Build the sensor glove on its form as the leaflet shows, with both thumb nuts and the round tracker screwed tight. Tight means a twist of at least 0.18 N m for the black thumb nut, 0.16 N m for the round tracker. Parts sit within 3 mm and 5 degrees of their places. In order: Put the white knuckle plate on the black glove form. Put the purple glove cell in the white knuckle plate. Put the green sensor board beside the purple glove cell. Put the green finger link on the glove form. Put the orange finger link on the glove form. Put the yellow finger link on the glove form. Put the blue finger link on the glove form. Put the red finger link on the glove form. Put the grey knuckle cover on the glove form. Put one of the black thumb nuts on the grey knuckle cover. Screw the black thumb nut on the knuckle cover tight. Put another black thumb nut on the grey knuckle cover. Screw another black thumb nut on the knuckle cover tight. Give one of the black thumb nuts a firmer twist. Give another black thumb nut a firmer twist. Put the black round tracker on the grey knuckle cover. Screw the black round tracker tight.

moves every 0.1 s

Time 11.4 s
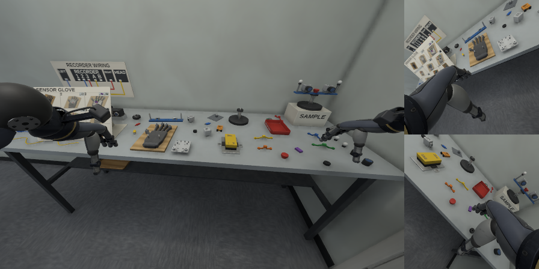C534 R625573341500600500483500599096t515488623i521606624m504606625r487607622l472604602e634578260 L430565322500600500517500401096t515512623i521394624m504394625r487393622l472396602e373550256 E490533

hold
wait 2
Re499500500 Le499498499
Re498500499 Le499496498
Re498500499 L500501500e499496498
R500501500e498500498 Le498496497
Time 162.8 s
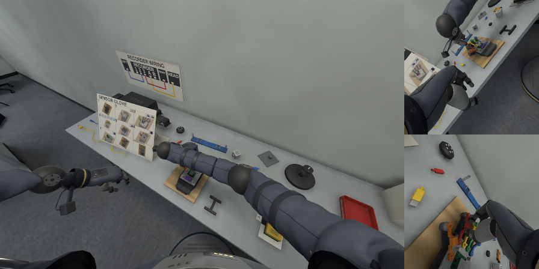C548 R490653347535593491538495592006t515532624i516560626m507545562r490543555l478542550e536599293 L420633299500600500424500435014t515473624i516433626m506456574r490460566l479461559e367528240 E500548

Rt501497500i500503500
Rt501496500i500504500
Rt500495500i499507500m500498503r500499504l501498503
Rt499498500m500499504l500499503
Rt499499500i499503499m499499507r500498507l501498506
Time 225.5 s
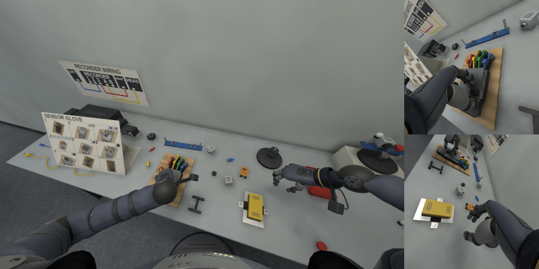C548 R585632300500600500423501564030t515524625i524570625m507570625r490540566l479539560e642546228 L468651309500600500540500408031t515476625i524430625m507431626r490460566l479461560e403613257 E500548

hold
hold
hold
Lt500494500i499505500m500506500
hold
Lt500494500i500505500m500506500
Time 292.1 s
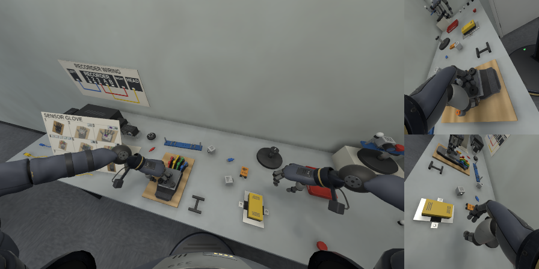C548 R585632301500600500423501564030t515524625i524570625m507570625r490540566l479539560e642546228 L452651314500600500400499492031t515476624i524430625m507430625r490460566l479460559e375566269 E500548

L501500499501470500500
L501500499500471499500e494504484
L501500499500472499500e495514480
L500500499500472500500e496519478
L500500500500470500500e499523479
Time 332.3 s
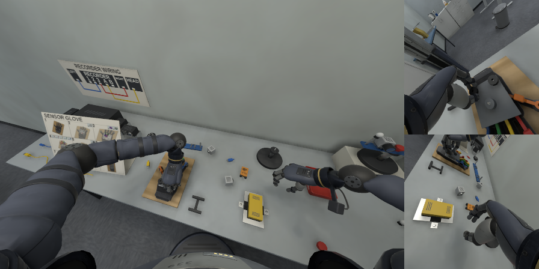C548 R585632300500600500423501564030t515524625i524570625m507570625r490540566l479539560e642546228 L468651309500600499526501597015t517469624i525440625m507438625r490457556l478458551e412581299 E500548

L501498500500516500500e508494507
L500498500500510501500t495467485i496520492m499515493
hold
L500498500500502500500
hold
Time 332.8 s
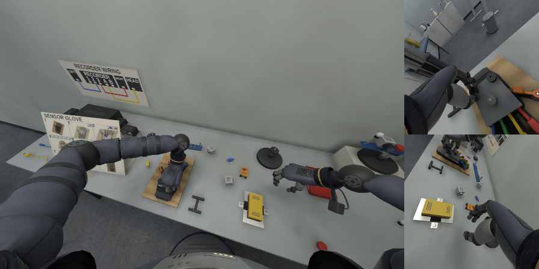C548 R585632300500600500423501564030t515524625i524570625m507570625r490540566l479539560e642546228 L468651309500600499537501593015t518469624i526440625m507438625r490457556l478458551e414580301 E500548

hold
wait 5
L500498500500507500500
L500498500500514500500
L500498500500517500500t493467485e508492507
L500498500500516500500e509485510
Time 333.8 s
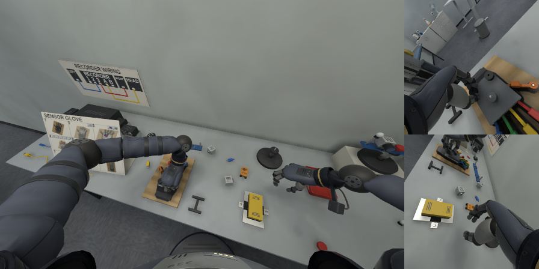C548 R585632300500600500423501564030t515524625i524570625m507570625r490540566l479539560e642546228 L467651310500600499551501586014t518469624i526442625m507438625r490457556l478458551e416578302 E500548

L501498499500510500500
L501498499500504500500
hold
hold
Lt495483494i497508497m500509497
Lt500499500i500499500m500501500
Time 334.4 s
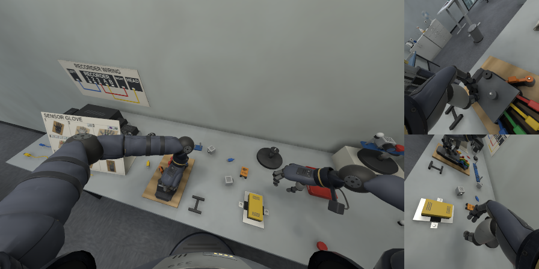C548 R585632300500600500423501564030t515524625i524570625m507570625r490540566l479539560e642546228 L467651310500600499558501581014t518469624i525443625m506438625r490457556l478458551e417576304 E500548

Lt500501500i500499500m500499500
Lt499502500i500498500m500497500
Lt498503499i500498499m500496499
Lt498507499i500491499m500492499r500501502l500501501
Lt497506500i500490500m500494500r500501504l501502505
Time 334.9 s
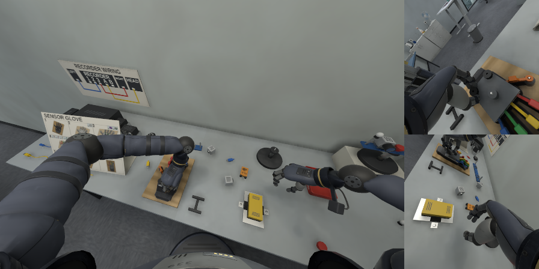C548 R585632300500600500423501564030t515524625i524570625m507570625r490540566l479539560e642546228 L468651309500600499559501581024t518474624i526436625m506432625r490458557l478458551e417576304 E500548

L500500499500496500500t498503500i498492500m500498500l500501503
L500500500500477500500t498500500i498498500r500501506l501502503
L499501500500456500500t499499500i498501500m500501500l501502503
L498501500500447500500r500501505e470505483
L498500500500446500500r500500502
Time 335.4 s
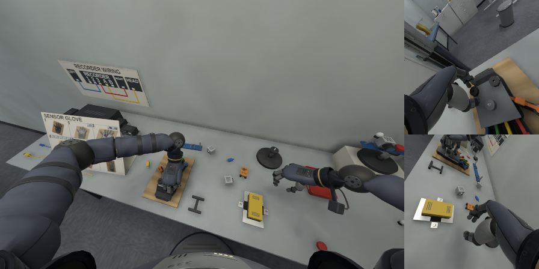C548 R585632300500600500423501564030t515524625i524570625m507570625r490540566l479539560e642546228 L468651309500600500507500600032t515477624i524430625m506430625r490460564l479462557e409578299 E500548

L499499500500446500500r500500502l500500501
L500500499500446500500l500500501e462501471
L500500499501446500500
L500499500501450500500l500499501
L499499500500469499500
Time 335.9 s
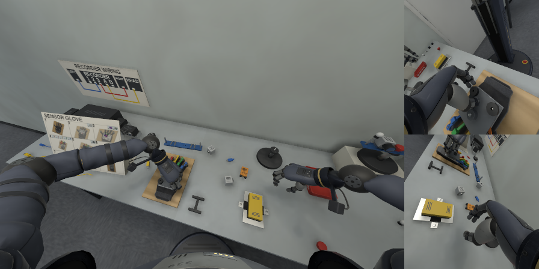C548 R585632300500600500423501564030t515524625i524570625m507570625r490540566l479539560e642546228 L468651309499600500420499559031t515477624i524430625m506430625r490460566l479462559e390578284 E500548

L500500500500489499500
hold
hold
hold
hold
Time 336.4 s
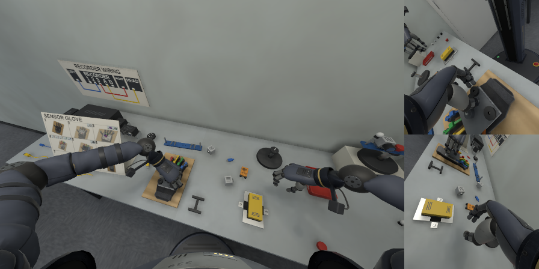C548 R585632300500600500423501564030t515524625i524570625m507570625r490540566l479539560e642546228 L468651309500600499414500551031t515477624i524430625m506430625r490460566l478461559e388578282 E500548

L498501499
hold
L500501500
hold
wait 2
Lt500496500i500503500m500504500
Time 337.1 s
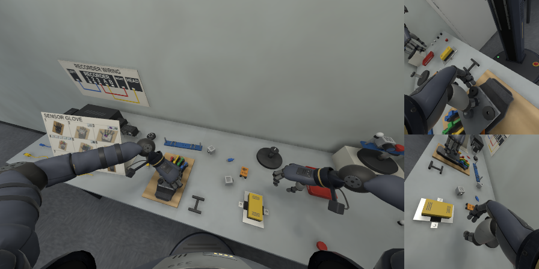C548 R585632300500600500423501564030t515524625i524570625m507570625r490540566l479539560e642546228 L467651309500600499414500551031t515477624i524430625m506430625r490460566l478461559e388579282 E500548

hold
Lt500496500i500503500m500504500
Lt499496500i500503500m500504500
Lt499496500i500503500m500504500
Lt500496500i500503500m500505500
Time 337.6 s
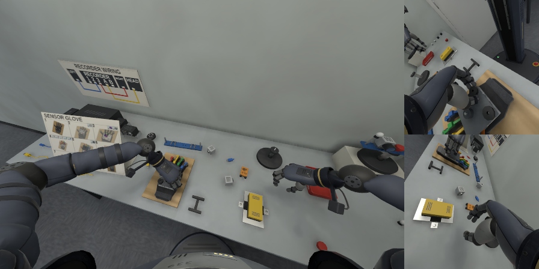C548 R585632300500600500423501564030t515524625i524570625m507570625r490540566l479539560e642546228 L467651309500600499414500551021t515471625i524435625m506436625r490460566l478461559e388579282 E500548

Lt500501500i500504501m500499500
Lt500494499i500501500m500503499
Lt502480494i499507498m500509496r500500497l501500498
L499500500500502500500t503469488i498512495m499515494
L500500499500512500500t502476491i498510496m499512495r500500497l501500497
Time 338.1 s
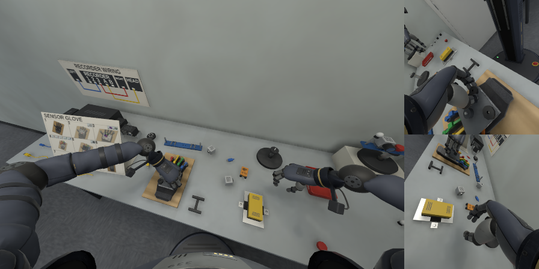C548 R585632300500600500423501564030t515524625i524570625m507570625r490540566l479539560e642546228 L467651309500600500416500554017t515469624i524436625m506437625r490460564l479461557e388579282 E500548

L500500499500522500500t502476491i498512496m499513495r500500497e514500515
L500500499500527500500t503474490m500513494r500500497l501500498
L500500499500526500500t502471488i498515495m500514494r500500497l500500498
L499499499500516500500t500468486i498517494m500515493r500500497l500500498
Lt498467485i498518493l500500498
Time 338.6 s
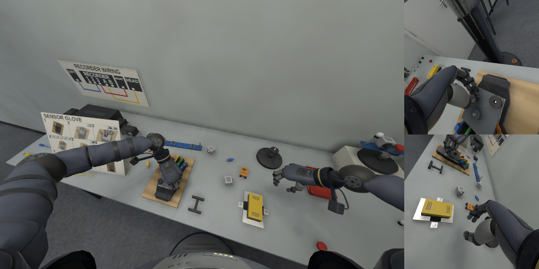C548 R585632300500600500423501564030t515524625i524570625m507570625r490540566l479539560e642546228 L467651309500600500443500582014t520467624i524436625m505439625r490460560l479461554e395579289 E500548

Lt497468485r500499497l500499498
Lt496468485
L499500498500501501500
L499500498500507501500t495469486i496516494m501515493r500499499l500499499
L499499498499513500500
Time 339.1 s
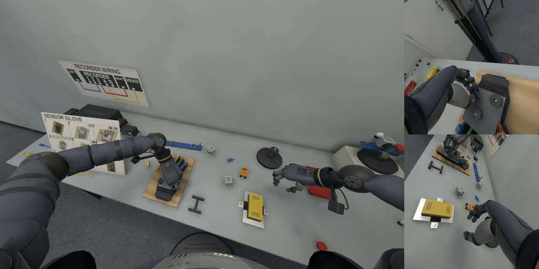C548 R585632300500600500423501564030t515524625i524570625m507570625r490540566l479539560e642546228 L468651310500600500449500586014t520467624i524437625m505439625r490459557l478459552e397579290 E500548

L499500498499515500500
L498500498500515500500t493468485i497517494m500514493r499499499l500499499
L497499498500510500500
hold
Lt490469485
hold
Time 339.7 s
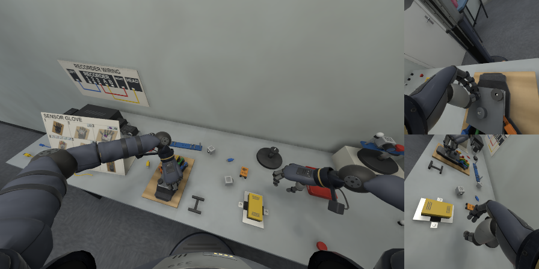C548 R585632300500600500423501564030t515524625i524570625m507570625r490540566l479539560e642546228 L468651310500600500463500593013t522466624i524437625m504441624r490458556l478458551e401580293 E500548

L499500499500500500500t488469485r500499500
hold
hold
Lt487470485i497518493
L500500500500500500500
hold
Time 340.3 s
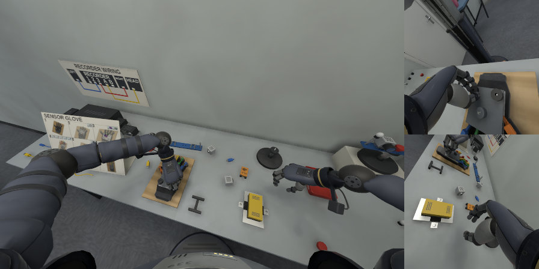C548 R585632300500600500423501564030t515524625i524570625m507570625r490540566l479539560e642546228 L468651310500600499462501593013t521466624i524436625m504441624r490457556l478458551e401580293 E500548

hold
hold
Lt490470486i497517494
L499500499t494486495i499508497m501506497
L498499497500502501500t500501500i501500500m500499500
L498499497500503501500t500502500i500499500m500498500
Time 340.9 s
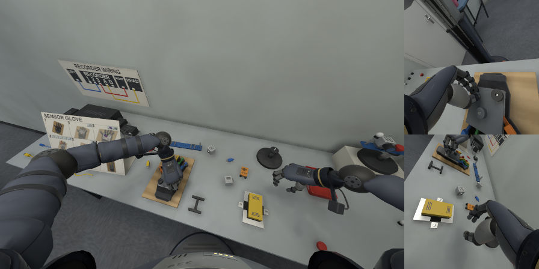C548 R585632300500600500423501564030t515524625i524570625m507570625r490540566l479539560e642546228 L468651310500600500463500593016t522469624i525436625m504440624r490457556l478458551e401580293 E500548

Lt499502500i500497500m500497500
Lt498503500i499496500m500496500
Lt497508500i500493500m501491500r500502502l500501502
L499500500t495508500i500496500m501490500r500502504l500501503
Lt496505500i500498500m502494501r500503504l501502506
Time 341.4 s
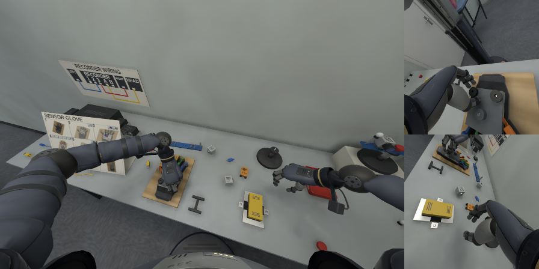C548 R585632300500600500423501564030t515524625i524570625m507570625r490540566l479539560e642546228 L467651309500600500464500593033t518477624i524429625m504429625r490459559l478459553e401580293 E500548

Lr500501506l501501504
Lt498500500l500500503
Lr500499503l500500502
Lr500500502
Lr500500502
Ll501500501
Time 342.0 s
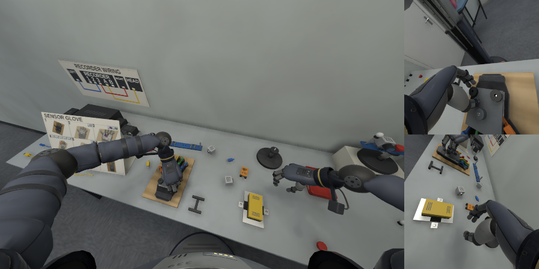C548 R585632300500600500423501564030t515524625i524570625m507570625r490540566l479539560e642546228 L467651309499600500464500593034t515478624i524429625m506429625r490460566l478460558e401580293 E500548

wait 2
L500499500l500501501
L500498500
L498492500500495500500
L496483501500488500500
L490483502500478500500
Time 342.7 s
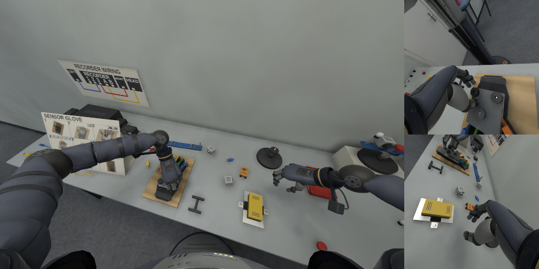C548 R585632300500600500423501564030t515524625i524570625m507570625r490540566l479539560e642546228 L466647310499600500456500590034t515478624i524429625m506429625r490460566l478461559e398578291 E500548

L484489504500467500500
L480495505500461500500e465490469
L480499505501459499500e467490466
L480503505501459499500e470491464
L480507505500460500500e475492466
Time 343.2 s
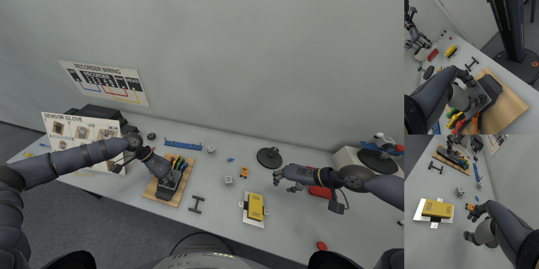C548 R585632300500600500423501564030t515524625i524570625m507570625r490540566l479539560e642546228 L457645312500600500408500539034t515478624i524429625m506429625r490460566l478461559e381573275 E500548

L485512504500469500500e484496475
L493517502500483500500
L498515501500493500500
hold
L501501500501500500500
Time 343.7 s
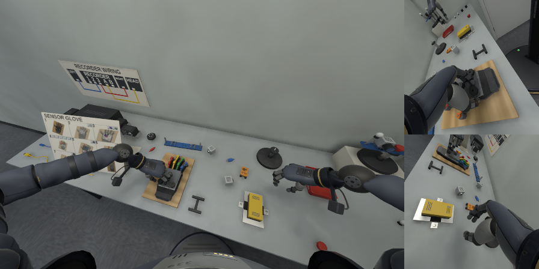C548 R585632300500600500423501564030t515524625i524570625m507570625r490540566l479539560e642546228 L452651313500600499400500508034t515478624i524429625m506429625r490460566l478461559e377573268 E500548

hold
Lm501501500
Lt500496500i500504500m501505500
Lm500505500
Lt500496500i500504500m500506500
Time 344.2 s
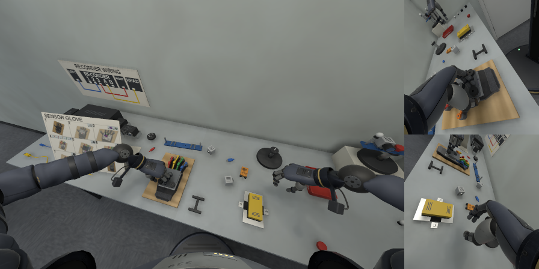C548 R585632300500600500423501564030t515524625i524570625m507570625r490540566l479539560e642546228 L453651313500600500400500508028t515475624i524432625m507433626r490460566l478461559e377573268 E500548

Lt500496500i500504500m500506500
Li500504500m500506500
Lt500496500i500504500m500501499
L499500500t500501500i500504500m500500499
Lt500499500i499500500m500502499
Lt501486496i499506498m499509497r500500499l501500499
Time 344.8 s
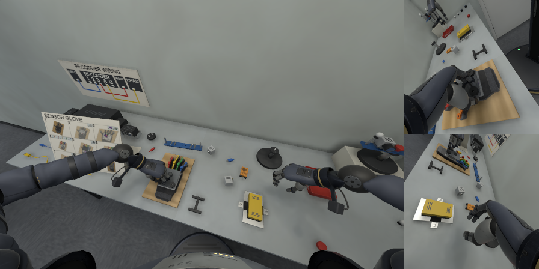C548 R585632300500600500423501564030t515524625i524570625m507570625r490540566l479539560e642546228 L453651313500600500400500508021t515473624i524436626m507436626r490460566l478461559e377573268 E500548

L499500500500501500500t502476492i498511496m499514495r500500497l501500497
L500500500500508500500t502480493m499512495
L500500500500518500500t503478492i498512496m500513494r500500497l501500497
L500500500500525500500t503476491i498513496m500514494r500500497l501499497
L500500500500527500500t501476491
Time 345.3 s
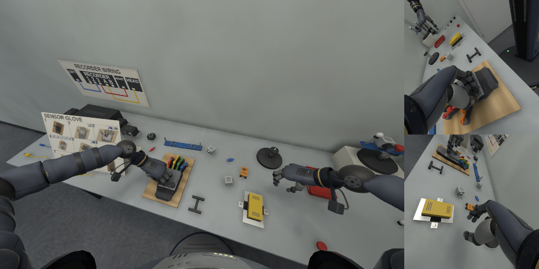C548 R585632300500600500423501564030t515524625i524570625m507570625r490540566l479539560e642546228 L453651314500600500405500532016t518469624i524437625m506439625r490460562l479461555e380575272 E500548

L499499499500520500500t499474490i498515495r500500497l500500498
L499499498499509500500t497471488i497516494m500514493l500500498
Lt496470487i497517494m500515493r500499497l500500498
Li497517493l500499498
Lr500499498
